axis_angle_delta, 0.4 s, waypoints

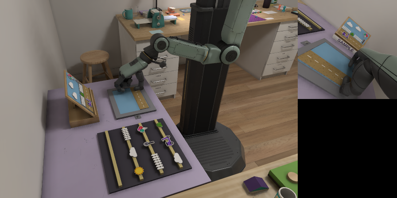R 93 -516 2, 1 -13 -99, 6 -99 13, 24, tips 22 27 126, 22 87 130, 8 53 89, -13 49 80. Base. Camera 940 -638 577, -78 20 -59, 25 97 -1

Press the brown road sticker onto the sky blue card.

position: 0.1 -0.2 0.0; rotation: -0.26 0.14 0.96 0.2; gripper: 2.6; thumb: 0.0 -0.3 0.5; index: 0.0 0.0 0.0; middle: 0.0 0.0 0.0; ring: 0.0 0.0 0.0
